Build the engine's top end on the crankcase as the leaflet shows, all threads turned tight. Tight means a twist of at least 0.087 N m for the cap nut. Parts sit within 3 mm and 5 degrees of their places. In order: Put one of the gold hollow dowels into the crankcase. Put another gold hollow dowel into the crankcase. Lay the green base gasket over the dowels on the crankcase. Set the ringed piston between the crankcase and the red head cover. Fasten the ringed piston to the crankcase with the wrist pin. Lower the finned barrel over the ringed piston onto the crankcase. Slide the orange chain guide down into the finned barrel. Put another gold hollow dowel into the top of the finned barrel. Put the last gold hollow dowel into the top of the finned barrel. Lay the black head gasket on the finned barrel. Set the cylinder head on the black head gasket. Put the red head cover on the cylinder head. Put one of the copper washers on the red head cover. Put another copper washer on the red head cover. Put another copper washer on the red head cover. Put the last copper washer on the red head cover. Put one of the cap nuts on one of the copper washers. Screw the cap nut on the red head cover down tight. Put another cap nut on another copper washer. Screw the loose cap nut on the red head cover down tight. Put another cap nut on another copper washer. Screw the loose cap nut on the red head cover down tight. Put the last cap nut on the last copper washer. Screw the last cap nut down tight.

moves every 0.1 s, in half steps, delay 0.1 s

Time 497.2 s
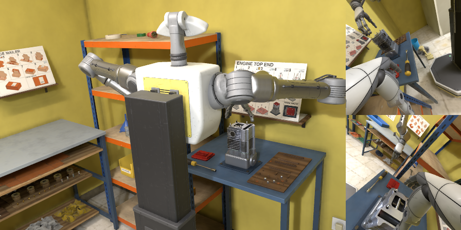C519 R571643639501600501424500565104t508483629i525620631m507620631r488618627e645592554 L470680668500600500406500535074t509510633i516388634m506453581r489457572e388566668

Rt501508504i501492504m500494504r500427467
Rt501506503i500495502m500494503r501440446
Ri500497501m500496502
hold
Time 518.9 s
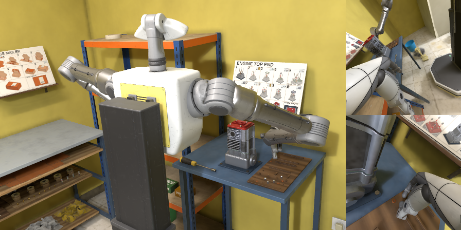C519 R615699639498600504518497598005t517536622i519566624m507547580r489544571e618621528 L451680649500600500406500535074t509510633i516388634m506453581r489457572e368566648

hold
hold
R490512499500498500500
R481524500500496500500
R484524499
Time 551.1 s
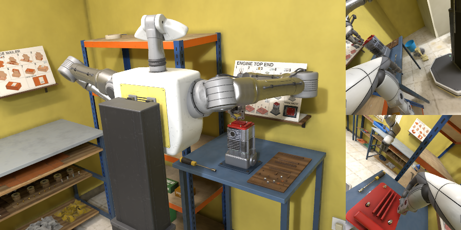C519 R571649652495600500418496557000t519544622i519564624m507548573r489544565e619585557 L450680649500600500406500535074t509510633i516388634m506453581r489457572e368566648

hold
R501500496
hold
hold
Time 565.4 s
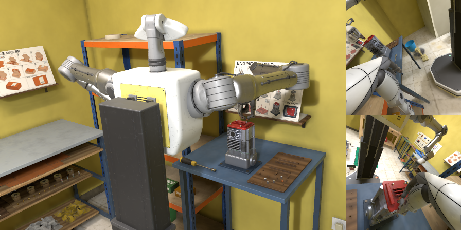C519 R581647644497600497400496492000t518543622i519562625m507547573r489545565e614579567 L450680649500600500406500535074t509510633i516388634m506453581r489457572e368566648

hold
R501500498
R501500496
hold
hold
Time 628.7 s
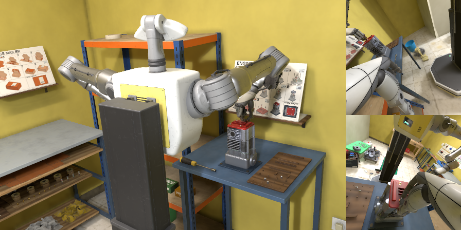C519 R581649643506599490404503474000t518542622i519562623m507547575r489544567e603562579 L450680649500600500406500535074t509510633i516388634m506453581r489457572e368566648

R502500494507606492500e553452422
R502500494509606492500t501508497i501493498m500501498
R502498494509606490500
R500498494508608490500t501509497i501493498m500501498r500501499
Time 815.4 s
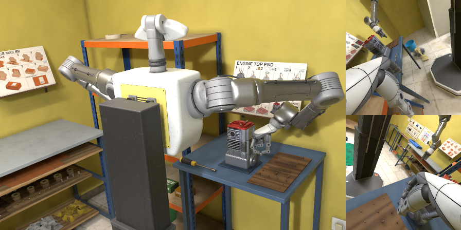C519 R588671604496600498401497517000t518541623i519560624m507548568r489546560e628581531 L451680649500600500406500535074t509510633i516388634m506453581r489457572e368566648

R488406530500490500500
R485414533500490500500
R483426541499490502500e488464544
R479440552499490502500
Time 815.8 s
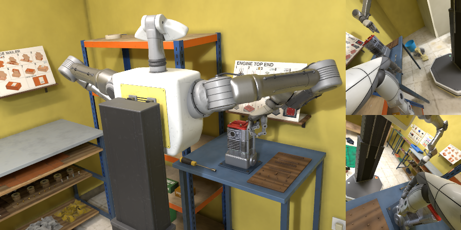C519 R585652612496600498400496509000t518541623i519560624m507548568r489546560e626571537 L451680649500600500406500535074t509510633i516388634m506453581r489457572e368566648

R476454562498490499500
R472470573498490499500
R468484580500490500500
R466492586502490501500
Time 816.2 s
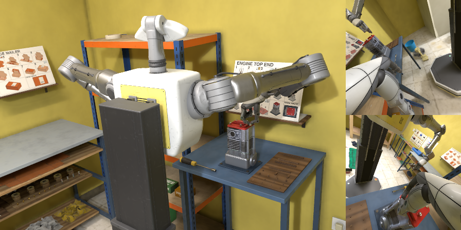C519 R579645628496600496400496501000t518541623i519560624m507548568r489546560e620570554 L451680649500600500406499535074t509510633i516388634m506453581r489457572e368566648

R465498588503490499500
R466498586503492499500
R469498576503492499500
R476500553503494499500
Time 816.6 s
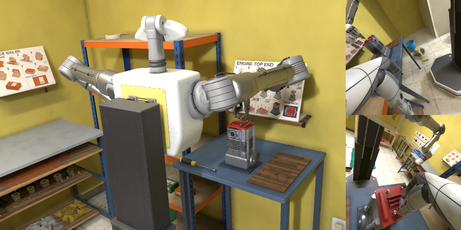C519 R572644647496600496400496494000t518541623i519560624m507548568r489546560e609574573 L450680649500600500406500535074t509510633i516388634m506453581r489457572e368566648

R486500531
R496500513501498498500
R499498502
R501498498t501510496
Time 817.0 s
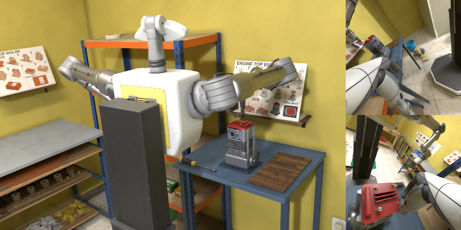C519 R570645653497600496400496492000t518541623i519560624m507548568r489546560e605575578 L450680649500600500406500535074t509510633i516388634m506453581r489457572e368566648

R501500498t501510496
R499500497502500501500t501510496
Rt501510496
R501498496t501510496
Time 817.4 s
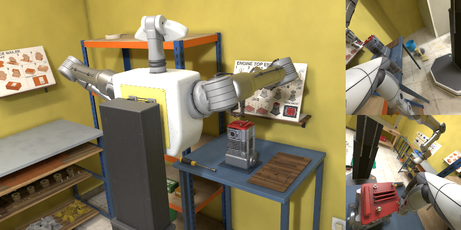C519 R570645653496600497400496492000t518541623i519560624m507548568r489546560e605575578 L450680649500600500406500535074t509510633i516388634m506453581r489457572e368566648

Rt501510496
Rt501510496
Rt501510496
Rt501510496
R500498494t501510496
Rt501510496
R501498496t501510496
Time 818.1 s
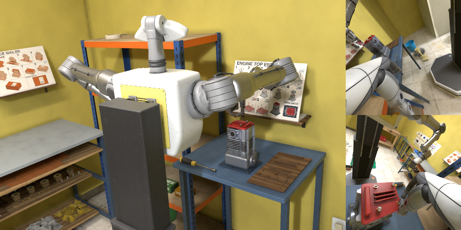C519 R570645653496600497400496492000t518541623i519560624m507548568r489546560e605575578 L450680649500600500406500535074t509510633i516388634m506453581r489457572e368566648

Rt501510496
Rt501510496
R499498496500488500500t501510496
R499498497500466500500t501510496
R498500499500440500500t501510496
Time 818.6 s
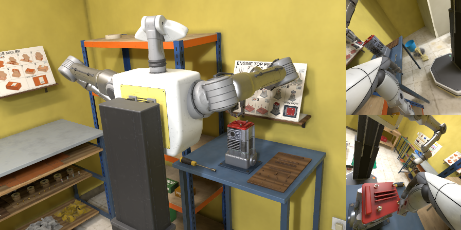C519 R570645652497600497401496485000t518541623i519560624m507548568r489546560e602576581 L451680649500600500406500535074t509510633i516388634m506453581r489457572e368566648

R496500499501418498500t501510496
R497498497499404497500t501510496
R497496497499400497500t501510496
R496496494499400497500t500510496
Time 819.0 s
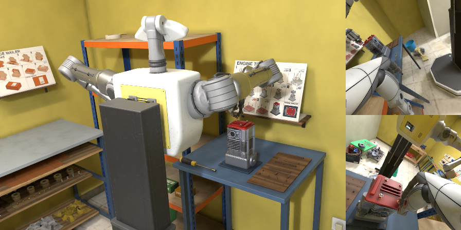C519 R570645653499600496429496429000t518542623i519560624m507548568r489546560e585578595 L450680649500600500406500535074t509510633i516388634m506453581r489457572e368566648

R496496492499400497500
R499498491499400497500t500506498i501494497e439464531
R498498493499404497500t500506498e456452519
R500496494499440497500t500506498
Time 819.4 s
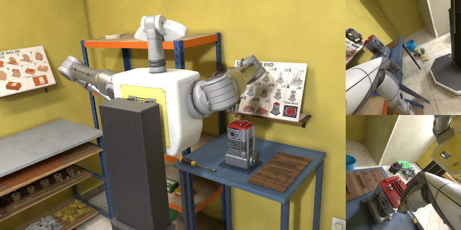C519 R570645652502600497497497400000t519546621i520557622m507548568r489546560e574570601 L450680649500600500406500535074t509510633i516388634m506453581r489457572e368566648

R499498496499478497500t500507497i501493497
R501498496t500507497
Rt500506498i501494498m500501499
R501498496500502500500t501503499i501497499r500501499
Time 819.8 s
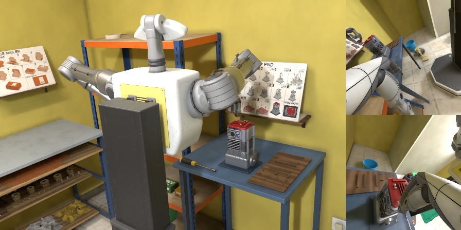C519 R569645652503600496515496401000t519546621i520557623m507548568r489546560e573568601 L450680649500600500406500535074t509510633i516388634m506453581r489457572e368566648

R500498494500508500500t500499499i500501499m500500502r500499502
R502498492500512500500t499493500i500506500m500500506r500497507
R505496491500516500500t498490501i499509501m500499508r500498507
R507496492499518502500i499507501m500499506r500499506
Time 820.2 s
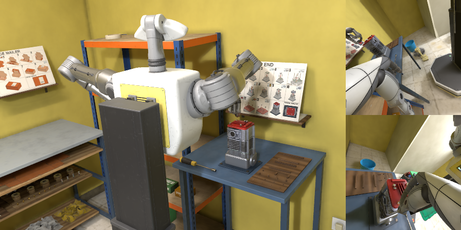C519 R570645652503600496508496400000t518542621i520561623m507549571r489544564e574570601 L450680649500600500406500535074t509510633i516388634m506453581r489457572e368566648

R507496492499518502500m499500506r500499506
R505496491500518500500m499499505
R505498491500518500500m500500502
R505498491498518499500m500500502
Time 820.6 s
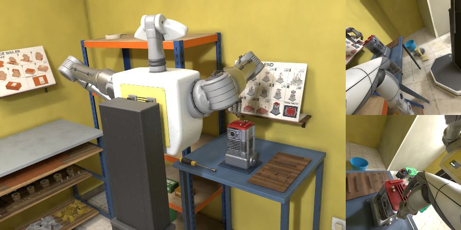C519 R571645651502600495494495400005t517535622i519567624m506547579r489543571e577571600 L450680649500600500406500535074t509510633i516388634m506453581r489457572e368566648

R507496492498518499500m500500501
R507496492499518502500
R505496491499518502500
R505498491500516500500
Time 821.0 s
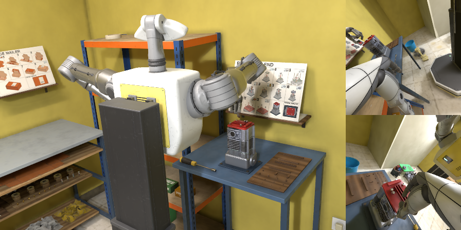C519 R572644650501600494480494402005t517535622i519567624m507547580r489543571e579573599 L450680649500600500406500535074t509510633i516388634m506453581r489457572e368566648

R505498491500516500500
R505496491500518500500t500501500
R507496492500518500500
R507496492499518502500
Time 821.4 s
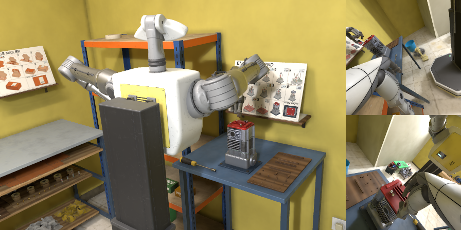C519 R573644649500600493467494406005t517536622i519567624m507547580r489543571e582574597 L450680649500600500406500535074t509510633i516388634m506453581r489457572e368566648

R505496491499518502500
R505498491500518500500
R506498489500518500500
R506496489497518501500
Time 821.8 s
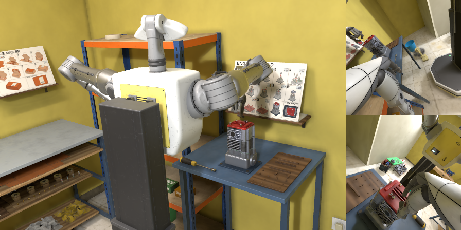C519 R575644649499600493455493411005t517536622i519567624m507547580r489543571e585575595 L450680649500600500406500535074t509510633i516388634m506453581r489457572e368566648

R505496491497518501500
R507496492500518500500
R507496492500518500500
R505496491499516502500
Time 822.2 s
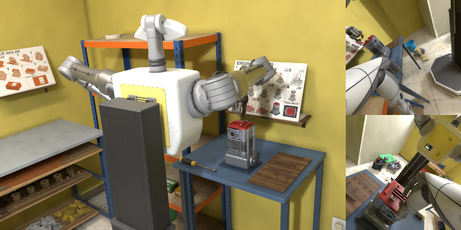C519 R576643648498600492444492417005t517536622i519567624m507547580r489543571e587576593 L450680649500600500406500535074t509510633i516388634m506453581r489457572e368566648

R504498493499512502500
R502498492500510500500
R500498494
R500498494502502501500
